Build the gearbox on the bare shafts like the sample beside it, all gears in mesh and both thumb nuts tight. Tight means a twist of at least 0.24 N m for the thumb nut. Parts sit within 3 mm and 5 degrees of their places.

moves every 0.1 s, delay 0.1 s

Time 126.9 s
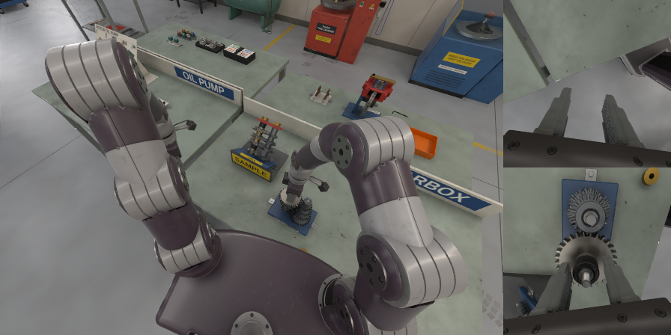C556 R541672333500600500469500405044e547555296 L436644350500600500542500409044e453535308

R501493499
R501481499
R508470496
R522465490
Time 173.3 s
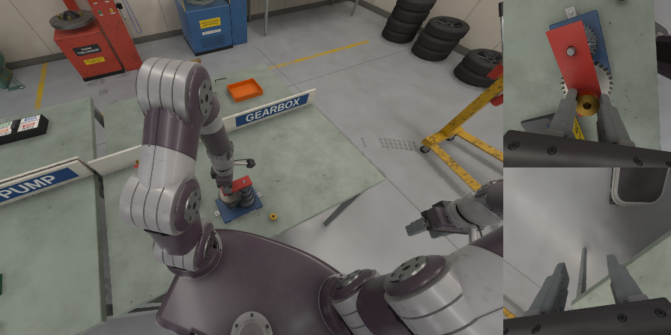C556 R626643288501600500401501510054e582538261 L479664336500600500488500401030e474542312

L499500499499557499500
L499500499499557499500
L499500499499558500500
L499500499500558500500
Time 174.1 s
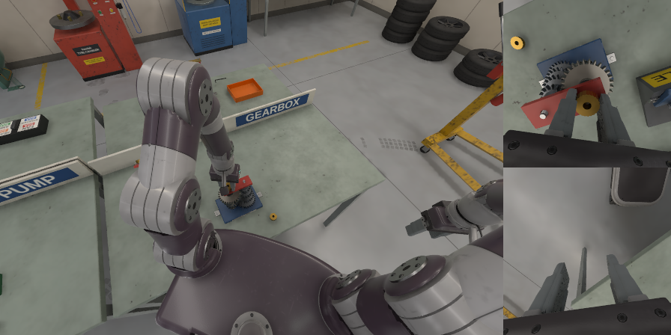C556 R626643288501600500401501510054e582538261 L479664336500600500402500520030e474542312

L499500499499557499500
L499500499499557499500
L499500499499557499500
L499500499500558499500
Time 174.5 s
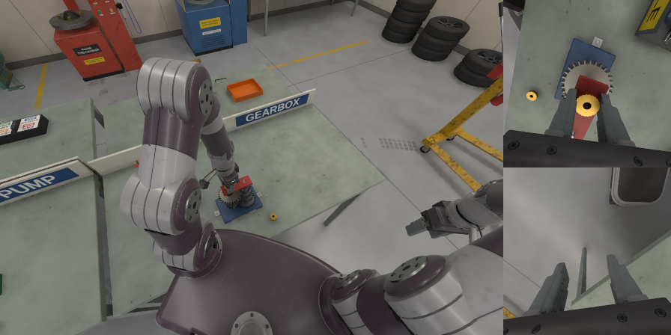C556 R626643288501600500401501510054e582538261 L479664336500600500448500586030e474542312

L499500499499558499500
L499500499499558499500
L499500499499557500500
L499500499499557500500
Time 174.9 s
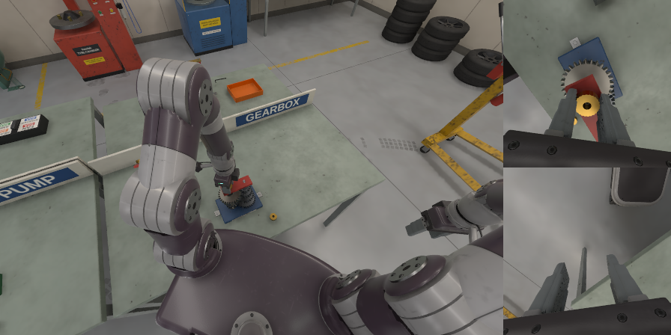C556 R626643288501600500401501510054e582538261 L479664336500600500529500596030e474542312

L499500499499557500500
L499500499499558500500
L499500499499558500500
L499500499499554500500
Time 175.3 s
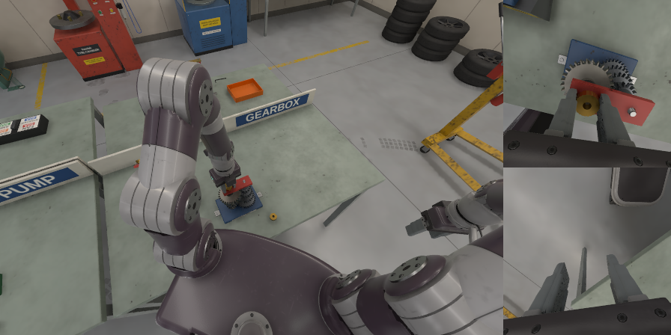C556 R626643288501600500401501510054e582538261 L480664336500600500590500544030e474542312

L499500499499535500500
hold
hold
hold
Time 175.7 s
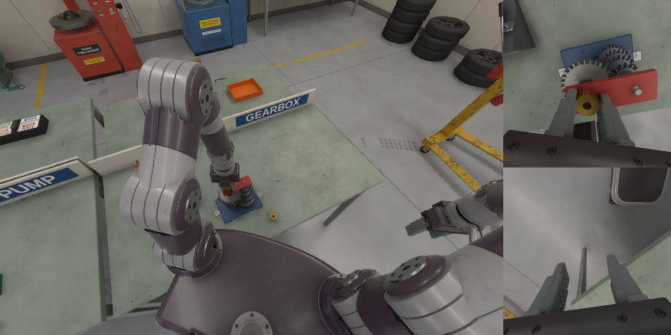C556 R626643288501600500401501510054e582538261 L479664336500600500600500504030e474542312

L499499499500478500511
L499499499500455500500
L499499500500444500500
L499500500500444500500
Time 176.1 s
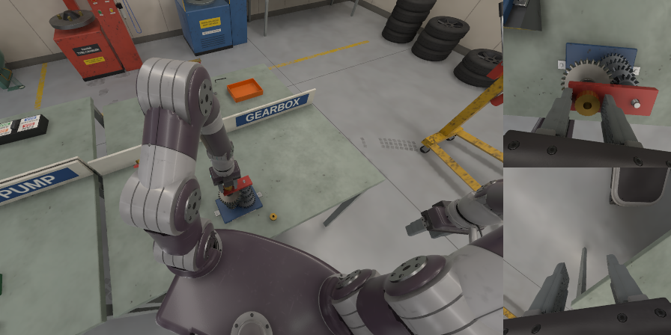C556 R626643288501600500401501510054e582538261 L479664336500600500590500544041e474542312

L499500499500444500500
L500500499500444501500
L500499499500443501500
L500499499500444500500
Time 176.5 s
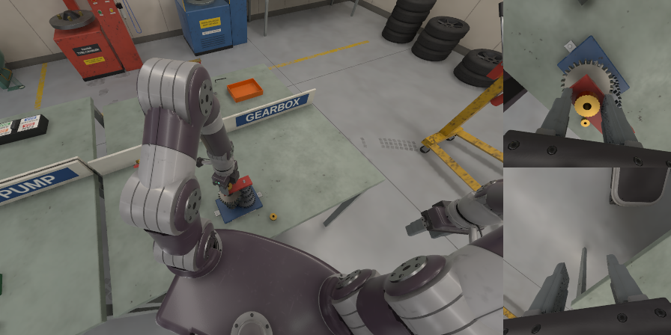C556 R626643288501600500401501510054e582538261 L480664336500600500531500595041e474542312

L499499499500444500500
L499500500500444500500
L499500500500444501500
L499499499500444501500e501500502
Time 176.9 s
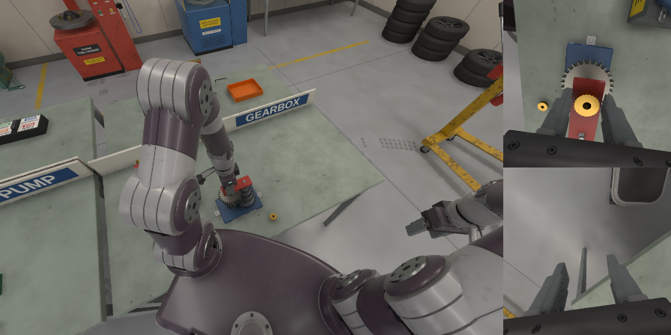C556 R626643288501600500401501510054e582538261 L479664336500600500452500588041e474542312

L499499499500443500500
L500499499501443500500
L499500499500444500500
L499499499500444500500
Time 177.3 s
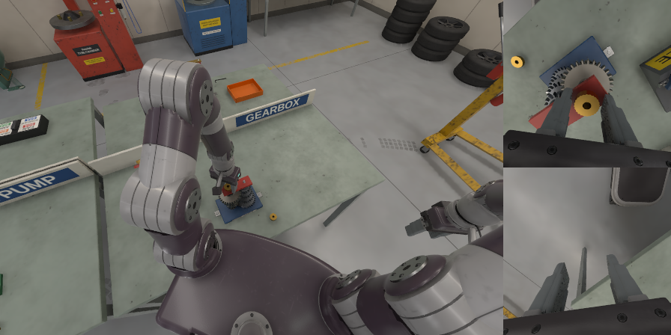C556 R626644288501600500401501510054e583538261 L480665336500600500403500526041e474543312

L499500499500444500500
L500499499500444501500
L500499499500444501500
L500499500501444500500
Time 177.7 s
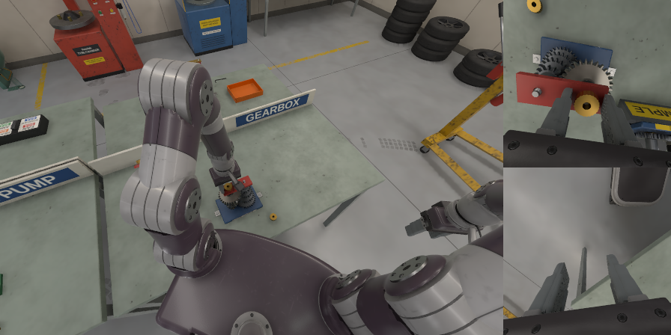C556 R626644288501600500401501510054e583538261 L480665336500600499415499448041e474543312

L499500500501444500500
L499500499500444500500
L499499499500443500500
L499499499500447500500
